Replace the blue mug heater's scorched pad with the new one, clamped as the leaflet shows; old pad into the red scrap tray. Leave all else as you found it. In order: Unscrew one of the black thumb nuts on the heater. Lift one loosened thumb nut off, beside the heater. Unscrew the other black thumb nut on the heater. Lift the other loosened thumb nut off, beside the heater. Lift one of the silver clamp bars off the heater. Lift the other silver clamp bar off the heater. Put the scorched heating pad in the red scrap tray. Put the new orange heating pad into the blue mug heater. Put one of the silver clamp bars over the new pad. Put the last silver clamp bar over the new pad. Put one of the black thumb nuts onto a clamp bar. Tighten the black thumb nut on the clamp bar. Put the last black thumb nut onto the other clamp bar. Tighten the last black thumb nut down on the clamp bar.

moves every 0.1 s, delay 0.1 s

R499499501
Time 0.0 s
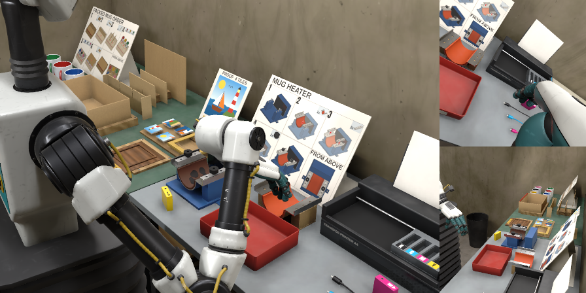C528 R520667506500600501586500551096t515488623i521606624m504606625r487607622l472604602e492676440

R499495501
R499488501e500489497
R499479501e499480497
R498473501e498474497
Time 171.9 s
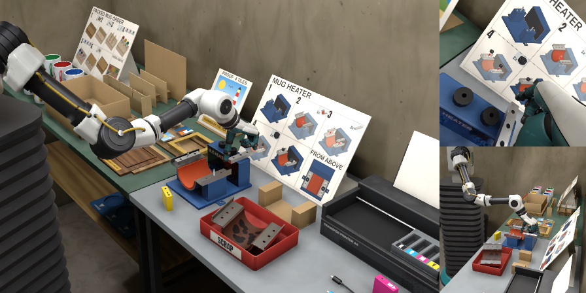C528 R517704625500600500578500562071t515488623i515605624m506543574r490540566l479539560e432659565

hold
hold
Rt500510501i500488501
hold
Rt500509501i500493501
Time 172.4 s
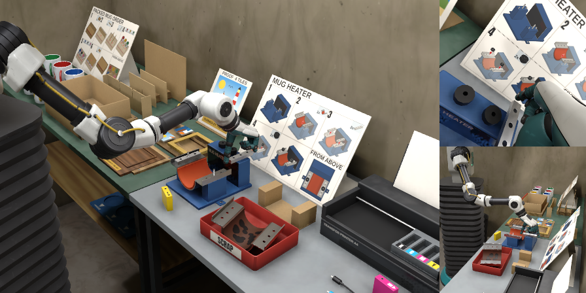C528 R517706625500600500578500562068t515490623i515602625m506543574r490540566l479539560e431659565

Rt500506501i500497501
Rt500513502i501486502m500500498r500500498l500501498
Rt500522502i501476502m500500497r500500497l501500497
Rt500526501i501473501m500500497l501501497
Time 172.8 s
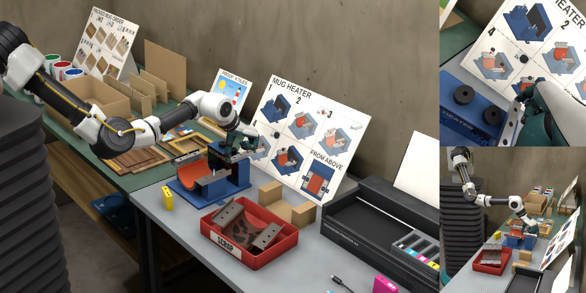C528 R517706625500600500578500562059t515496624i515597625m506543574r490540566l479539559e431659565

Rt501526501m500500497r500500497l501501497
Rm500500497r500500497
Rm500500497l500500498
Rm500500497r500500497l500500498
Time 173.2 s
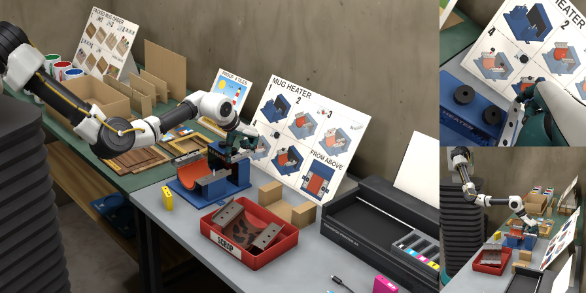C528 R517706625500600500578500562058t515496624i515596626m506543569r490540561l479540555e431659565

hold
Rm500500497r500501497l500501498
R498497499
Rm500500497l500501498
Rm500501498r499501498
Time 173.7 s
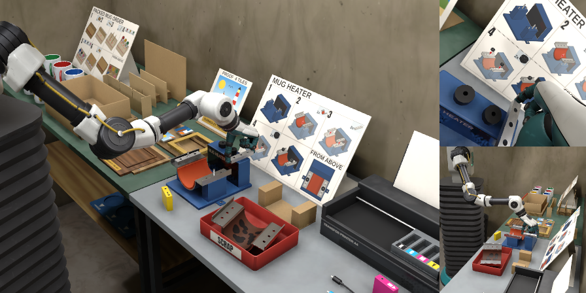C528 R517706625500600500578500562058t515496624i515596626m506543565r490541558l479541552e431659565

hold
hold
R499497500m500501499r500502499
R498494500
R497487498
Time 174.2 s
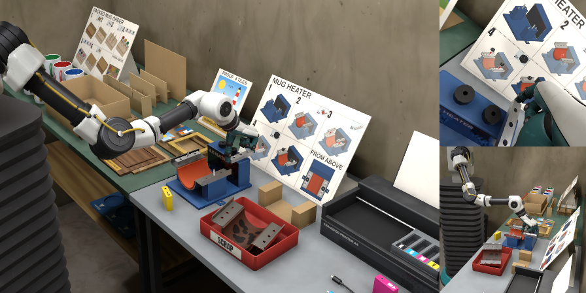C528 R517705625500600500578500562059t515496624i515596626m506545563r490542556l478541551e431659565

R493483495
R484486485
R473492476
R466496469
